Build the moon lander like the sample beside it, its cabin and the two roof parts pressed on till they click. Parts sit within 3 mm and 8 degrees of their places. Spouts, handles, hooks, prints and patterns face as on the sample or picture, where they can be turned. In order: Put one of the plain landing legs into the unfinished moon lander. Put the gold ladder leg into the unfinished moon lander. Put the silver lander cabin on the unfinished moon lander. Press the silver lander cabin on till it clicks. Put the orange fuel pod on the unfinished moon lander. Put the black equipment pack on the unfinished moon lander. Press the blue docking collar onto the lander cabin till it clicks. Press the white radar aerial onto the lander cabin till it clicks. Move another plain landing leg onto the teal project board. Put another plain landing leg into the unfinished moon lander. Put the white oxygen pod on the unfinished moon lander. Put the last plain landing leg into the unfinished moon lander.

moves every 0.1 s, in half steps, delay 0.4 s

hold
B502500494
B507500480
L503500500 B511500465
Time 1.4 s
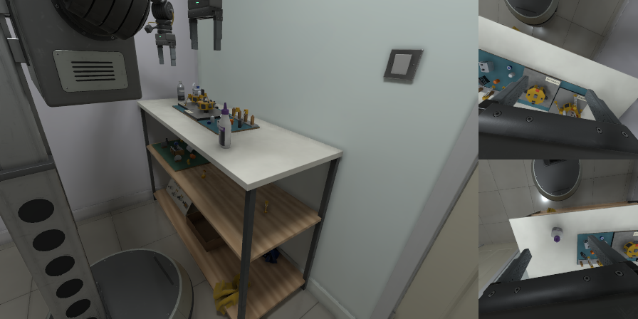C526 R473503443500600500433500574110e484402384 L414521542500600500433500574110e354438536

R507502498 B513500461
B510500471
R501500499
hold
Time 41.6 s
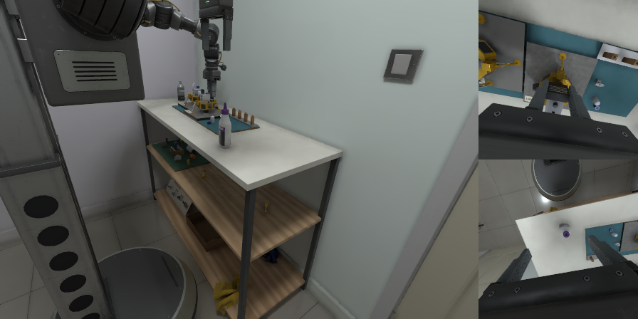C526 R481502438500600500441500580110e487402378 L464558563499600499554500416037e411468543

L500506497
L500506500
L500508500
L500510500
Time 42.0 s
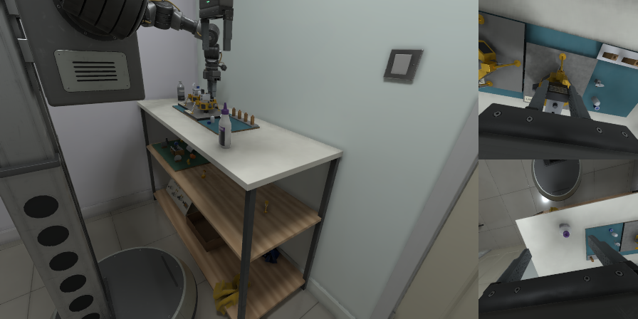C526 R481503438500600500441500580110e487402378 L465559562499600499554500416037e411468543

L500510500
L500510500
L500512500
L500514500
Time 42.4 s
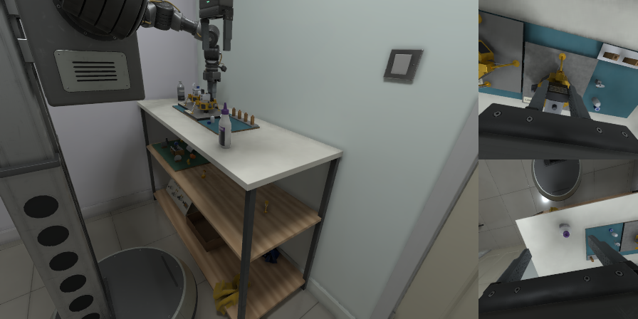C526 R481503438500600500441500580110e487402378 L465560562499600499554500416037e411469543

L500514500
L500514500
hold
hold
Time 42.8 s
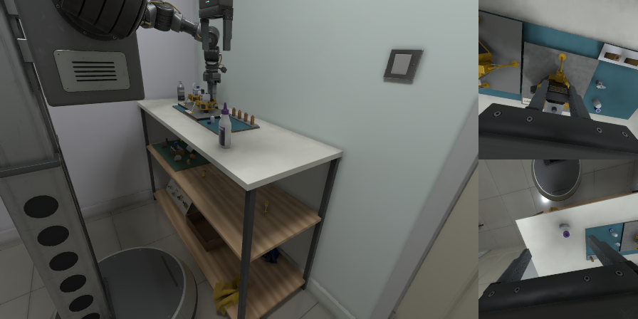C526 R481502438500600500441500580110e487402378 L465561562499600500554500416037e411470543

hold
L500504500
L500502500500500500510
L500500500500500500508
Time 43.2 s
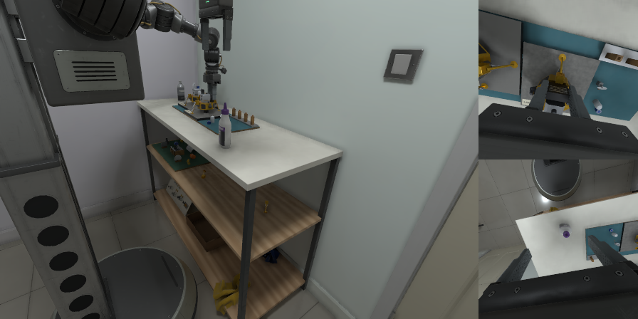C526 R481503438500600500441500580110e487402378 L465562562499600500554500416037e412471543

hold
hold
L500500500500500500485
hold
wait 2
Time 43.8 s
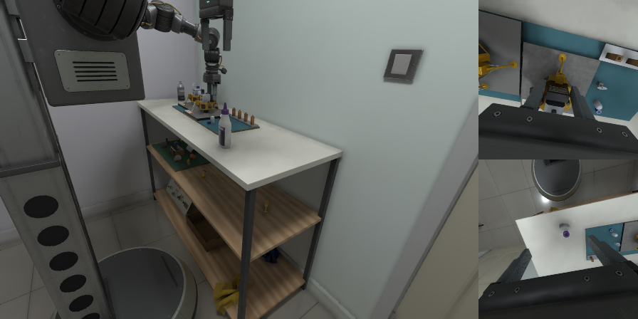C526 R481503438500600500441500580110e487402378 L465562562499600500554500416047e412471543

L500500500500500500494
hold
hold
L500506500
L500510500
L500516500
L499522501
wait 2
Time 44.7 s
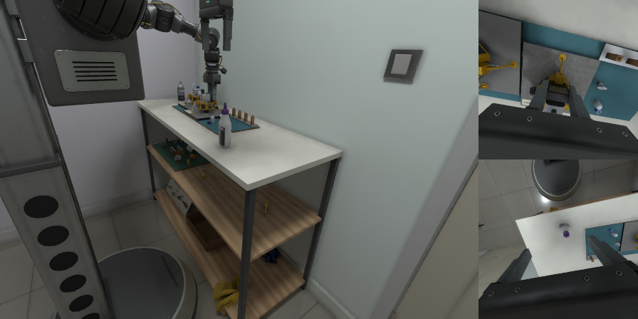C526 R481502438500600500441500580110e487402378 L465562562499600500554500416037e412471543

hold
L497512500
L497504500500500503510
L499502499500500503509
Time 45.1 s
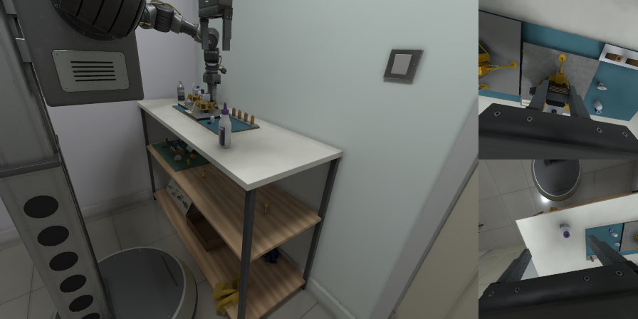C526 R481502437500600500441500580110e487402378 L465562562500600500554500416037e412471543

hold
L500500500
L500496500500500500500
L500488500
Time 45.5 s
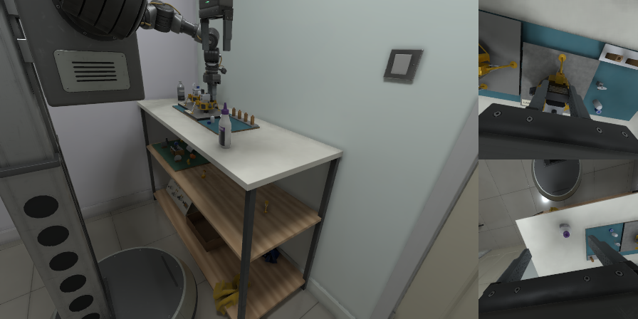C526 R481503438500600500441500580110e487402378 L465562562499600499554500416038e411471543

L500478500
L500458500
L498444496500500500488
L500442479
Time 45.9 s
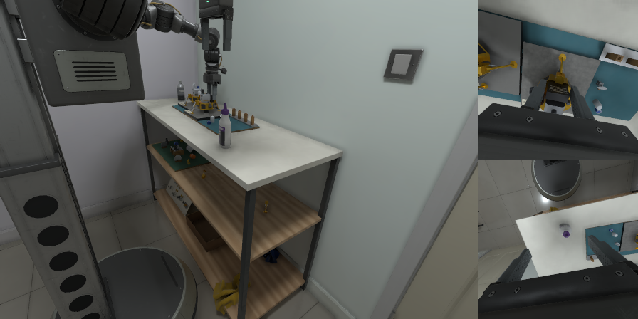C526 R481502438500600500441500580110e487402378 L465562562499600499554500416046e411471543

L501456455
L504480422
L503504397500500500500e492486500
L505534379e504500498
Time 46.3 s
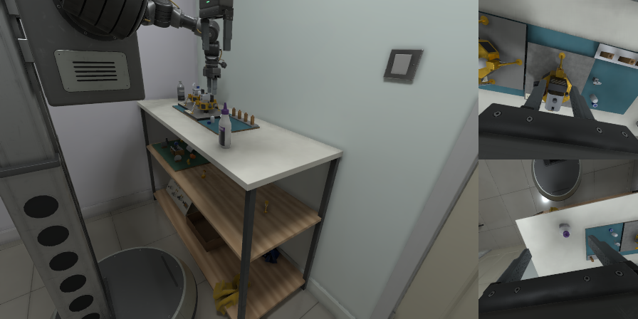C526 R481503438500600500441500580110e487402378 L465552561499600499554500416035e410464542

L503558375e520522496
L503576375500500500500e534542493
L503580384e539546490
L503578408
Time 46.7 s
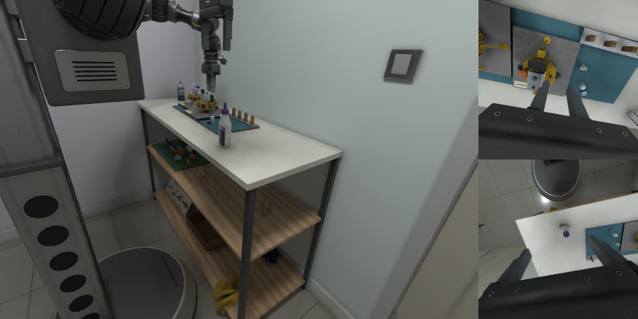C526 R481502438500600500441500580110e487402378 L465552542499600500554500416034e408462542

L503574435499500499500e534560490
L501556466e515552498
L500536489
L500516500
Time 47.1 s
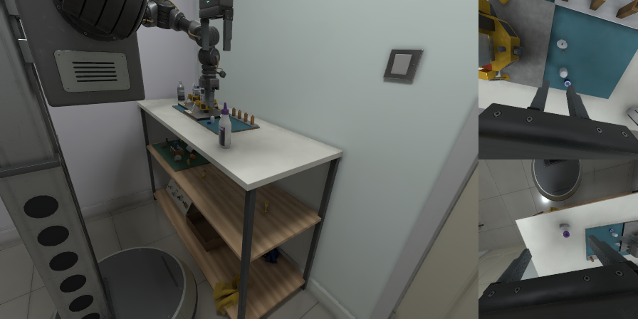C526 R481503438500600500441500580110e487402378 L466568519499600500554501416034e417471540

hold
hold
L499504499
L497510500
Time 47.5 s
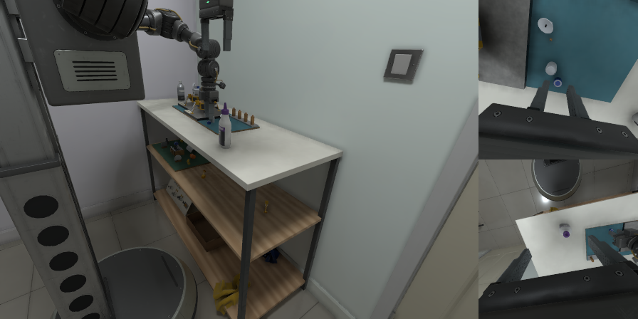C526 R481503438500600500441500580110e487402378 L466576515500600500554500416034e419478540

L497522500
L499528501
L500526500
L500516500500500500476
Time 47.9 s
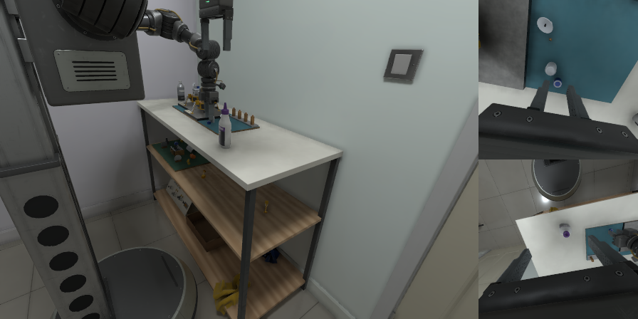C526 R481503438500600500441500580110e487402378 L466577514500600500554500416034e419479540

L499508499
hold
hold
hold
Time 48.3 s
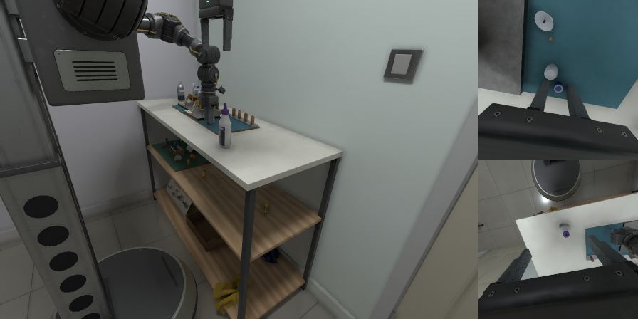C526 R481503438500600500441500580110e487402378 L466582515500600500555500416034e419482539

hold
L501496499
L500482500
L500464503
L497434519
L492408541
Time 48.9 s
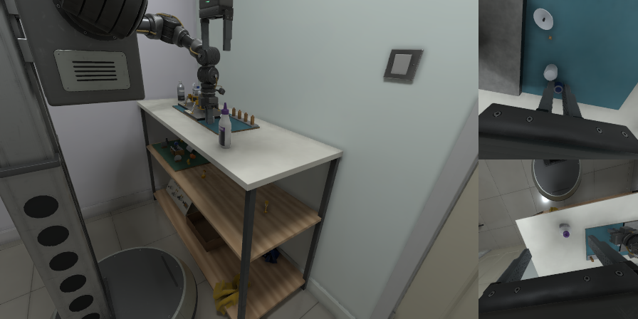C526 R481503438500600500441500580110e487402378 L466582515500600500554500416017e419483540

L486394574
L480394601
L478398618e440430513
L478410621e453426501
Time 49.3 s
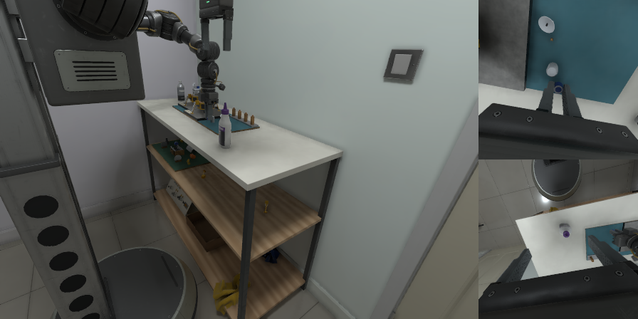C526 R481503438500600500441500580110e487402378 L466572517500600500554500416017e415474541

L480448617e472452498
L483488604e487488502
L486518577
L492524547
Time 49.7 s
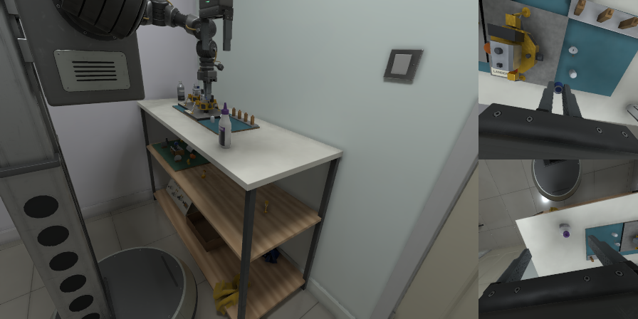C526 R481503438500600500441500580110e487402378 L462551538500600499554499416017e403460544

L497518521
Le499512504
hold
hold
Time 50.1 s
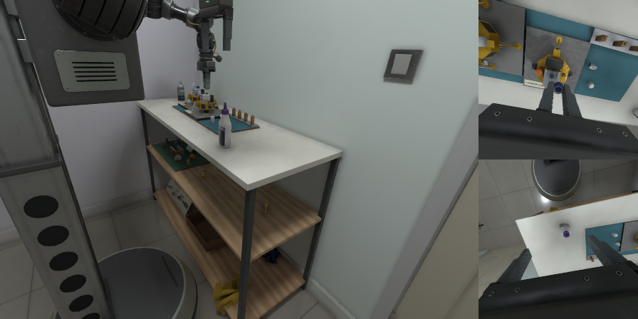C526 R481503438500600500441500580110e487402378 L458549557500600499554500416017e402460545

hold
L500502500
L500506500
L499510499501498499500
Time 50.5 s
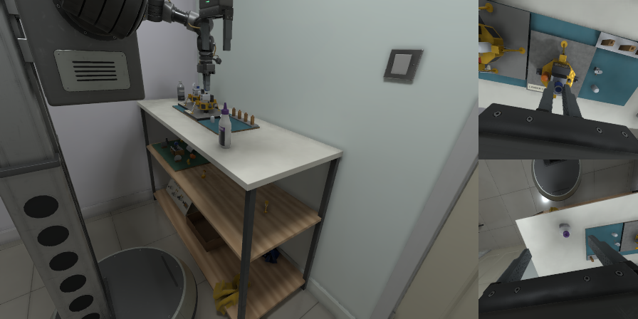C526 R481502438500600500441500580110e487402378 L458550558500600500554500416017e402461545

L499510499
L500508500
L501508499
L501508499
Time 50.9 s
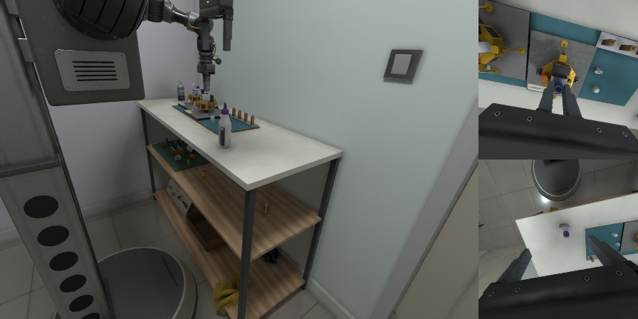C526 R481503438500600500441500580110e487402378 L458551558500600500555500416017e401462545

L501508499
L500506500
hold
hold
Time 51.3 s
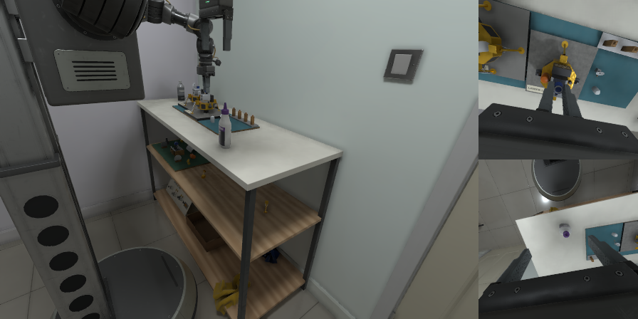C526 R481503438500600500441500580110e487402378 L458553558500600500555500417017e401463546

hold
L500506500
L500512500
L500522500
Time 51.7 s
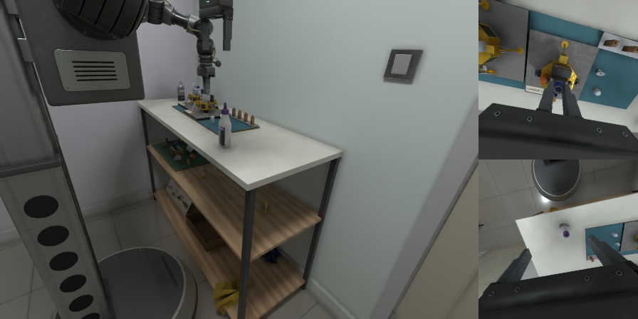C526 R481503438500600500441500580110e487402378 L458554558500600500555500417017e401464546

L500532500
L500538500
L500540500
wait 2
L499518499497502503500
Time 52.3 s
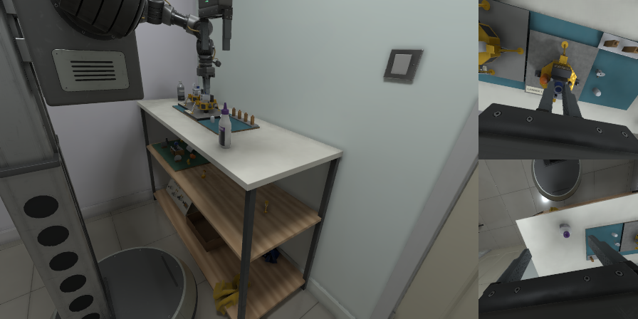C526 R481502437500600500441500580110e487402378 L458555558501600502555501417018e402465546

L499504499497502503510
L499502499497500503509
hold
L501500496
